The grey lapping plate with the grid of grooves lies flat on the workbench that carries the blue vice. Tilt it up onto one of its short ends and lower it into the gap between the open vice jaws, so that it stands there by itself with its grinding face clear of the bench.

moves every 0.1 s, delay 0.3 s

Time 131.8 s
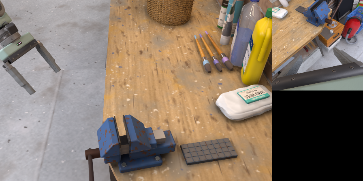C541 R424641421556579474454503411110e389578495

hold
R500495500
R500489500
R500484500
R500482500
R500483500
R501487500e498509498
R500492500
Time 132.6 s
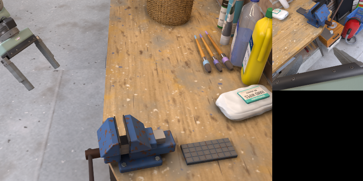C541 R424636421555579474454503411110e389576495

hold
hold
hold
hold
B503499504
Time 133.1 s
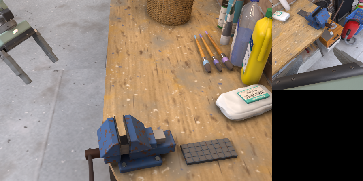C541 R424630421555579474454503411110e388576495

B512496516
B525493531
B537490545
R501499498 B546488556
B551487564
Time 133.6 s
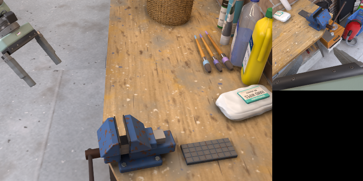C541 R429631417557579476457503410110e390576491

B555486568
B556486569
B553487566
B547488559
B539489549
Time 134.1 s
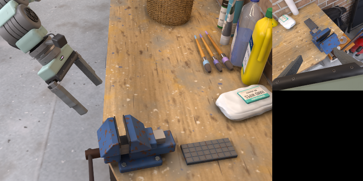C541 R471631389560579490480503402110e414576455

B530492537
B516496523
B504499509
hold
hold
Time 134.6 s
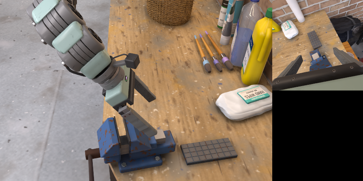C541 R510630374561579502499503400110e444576425

hold
hold
R507504501500499500500
R515509502500498501500
R526513503499497502500
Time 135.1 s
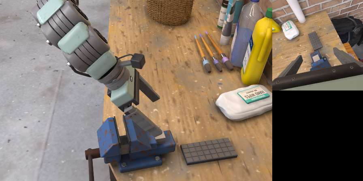C541 R511631375561579502499503400110e446576424

R534516504499496502500
R541520505499495502500
R546523505498494503500
R547528505498494503500
R543531505498494503500e540520495
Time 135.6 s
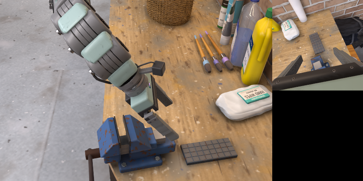C541 R523637376559580505505503400110e454577422

R536532504498495503500
R529534503498496502500
R520531501498497502500
R512526500
R506519500
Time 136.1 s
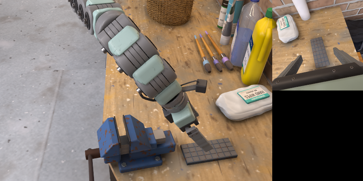C541 R546653379555583510516502401110e476584419

R503513500500500500500
R502507500
hold
hold
hold
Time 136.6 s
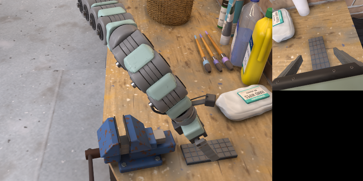C541 R551664380554584511518501402110e483591418

R502504501
R504510501
R505515502499500500500
R505517501
R504516500
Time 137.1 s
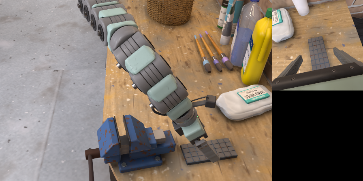C541 R551666380553584511518501402110e484592418

R504513500
R502509500
R501507501
hold
hold
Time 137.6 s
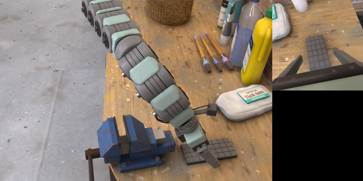C541 R554674380554584510518500402110e486597419

hold
R500500500500500500460
R500500500500500500460
R500500500500500500460
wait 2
R500500500500500500460
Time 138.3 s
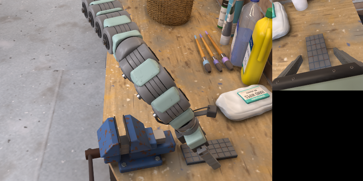C541 R554675380553584510518500402110e487599419

R500500500500500500466
hold
hold
hold
R500499500
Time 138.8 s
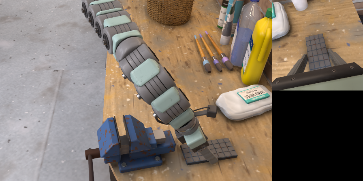C541 R554675380554584510518500402070e487599419

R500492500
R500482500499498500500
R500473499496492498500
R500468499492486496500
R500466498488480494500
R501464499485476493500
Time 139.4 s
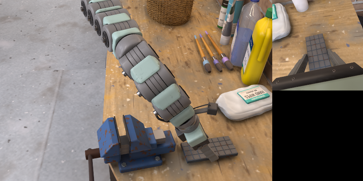C541 R554672381553584510519499402069e486596419

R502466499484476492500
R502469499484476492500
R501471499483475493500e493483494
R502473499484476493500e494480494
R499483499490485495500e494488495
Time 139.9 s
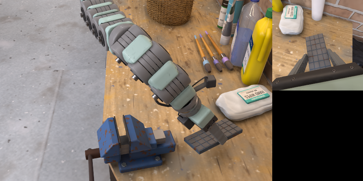C541 R554654380558581511551475418069e483596420

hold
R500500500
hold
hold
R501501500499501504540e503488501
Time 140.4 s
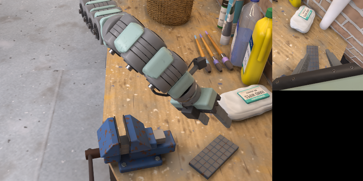C541 R554643380562578512569454445057e481591418

R501503500497502508540e507479505
R501504500496504513540
R502505501494506517540
R504506501492507521540e536479516
R502506502491508524540e544489518
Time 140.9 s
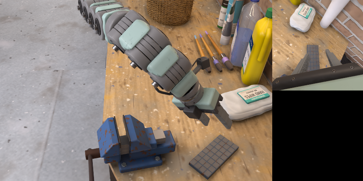C541 R555644380558581510571456445057e483586419

R504506502491509524532e551487520
R503506500490509524500e555487520
R502505501489509525500
R503501500489509524500e564490522
R502500499489508522500e561505522
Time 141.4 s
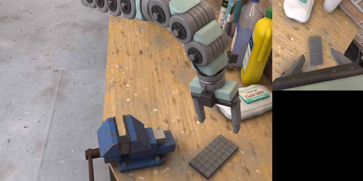C541 R556647380524597493576477439096e502575427

R500503501490507520500e555509522
R499502501491506518500
R500500500493505514500
R500501501495504510500
R498503501496502507500
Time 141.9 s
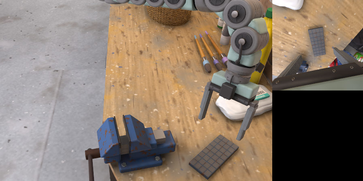C541 R556649381482595474572495431110e531574438

R499501501498501504500
hold
hold
hold
R500501500
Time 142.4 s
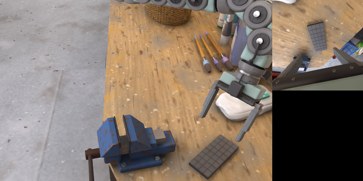C541 R556649380466588468568500427110e545577445

R500505500
R500513500e500512500
R499522500e500521500
R499527501e500526500
R500526500e500525500
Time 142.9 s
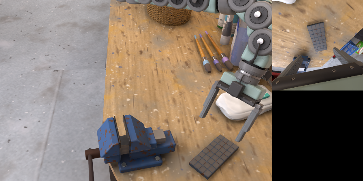C541 R556650381466588468568500427110e546578445

R500523499e500523500
R500517500e500518501
R501508500e499509500
hold
hold
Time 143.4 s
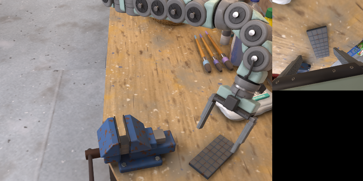C541 R556663381465588468568500427110e546591445

hold
hold
R498505498
R496510497
R494514496
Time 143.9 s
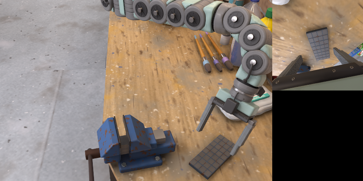C541 R556665381466588468568500427110e546593445

R495517495
R496517496
R498514498
R499509498
R499506498
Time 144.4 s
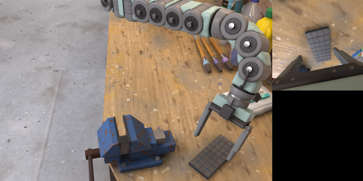C541 R554670379465588468568500427110e545597444

R500503499
hold
hold
hold
R500500500500500500460
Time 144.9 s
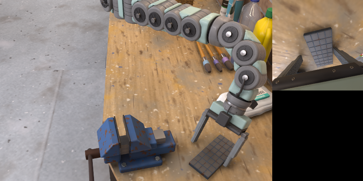C541 R553675378465588468568500427110e544601443

R500500500500500500460
R500500500500500500460
R500500500500500500460
R500500500500500500460
R500500500500500500467
hold
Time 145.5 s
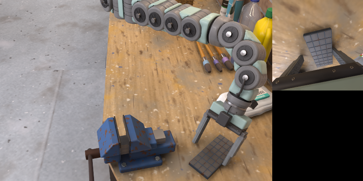C541 R553675378466588468568500427097e544601443

hold
hold
hold
R500491500
R500481500500500499500
